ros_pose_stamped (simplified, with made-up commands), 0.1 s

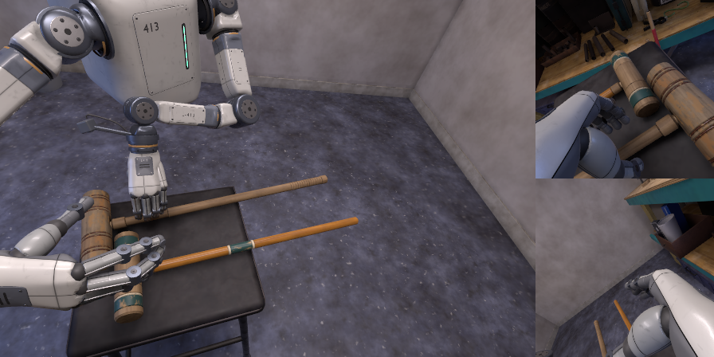R 425 -308 922, -25 93 -27, 97 25 -3, 96, tips 15 -12 123, 21 106 124, 4 106 125, -13 107 122, -28 104 102. L 223 -207 679, -14 -9 -99, -87 49 8, 50, tips 15 -15 124, 21 -79 125, 4 -80 125, -12 -80 122, -27 -82 109. Camera 671 -355 1245, -38 56 -73, 75 66 12
right_pose: {position: {x: 0.4255, y: -0.3084, z: 0.9221}, orientation: {x: -0.496, y: -0.624, z: -0.361, w: 0.485}}
right_gripper: {position: 0.0960}
right_thumb: {thumb_x: 0.0150, thumb_y: -0.0120, thumb_z: 0.1231}
right_index: {index_x: 0.0211, index_y: 0.1056, index_z: 0.1242}
right_middle: {middle_x: 0.0040, middle_y: 0.1063, middle_z: 0.1253}
right_ring: {ring_x: -0.0125, ring_y: 0.1067, ring_z: 0.1216}
right_little: {little_x: -0.0281, little_y: 0.1044, little_z: 0.1022}
left_pose: {position: {x: 0.2226, y: -0.2073, z: 0.6792}, orientation: {x: 0.505, y: -0.859, z: 0.000, w: 0.084}}
left_gripper: {position: 0.0497}
left_thumb: {thumb_x: 0.0152, thumb_y: -0.0147, thumb_z: 0.1242}
left_index: {index_x: 0.0210, index_y: -0.0791, index_z: 0.1255}
left_middle: {middle_x: 0.0041, middle_y: -0.0796, middle_z: 0.1253}
left_ring: {ring_x: -0.0124, ring_y: -0.0799, ring_z: 0.1216}
left_little: {little_x: -0.0272, little_y: -0.0822, little_z: 0.1091}

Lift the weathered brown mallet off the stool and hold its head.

right_pose: {position: {x: 0.4330, y: -0.3007, z: 0.9405}, orientation: {x: -0.458, y: -0.593, z: -0.395, w: 0.531}}
left_pose: {position: {x: 0.2173, y: -0.2114, z: 0.6682}, orientation: {x: 0.501, y: -0.861, z: 0.000, w: 0.084}}
left_gripper: {position: 0.0498}
left_thumb: {thumb_x: 0.0152, thumb_y: -0.0138, thumb_z: 0.1241}
left_index: {index_x: 0.0209, index_y: -0.0786, index_z: 0.1257}
left_middle: {middle_x: 0.0041, middle_y: -0.0795, middle_z: 0.1254}
left_ring: {ring_x: -0.0125, ring_y: -0.0795, ring_z: 0.1216}
left_little: {little_x: -0.0272, little_y: -0.0821, little_z: 0.1091}
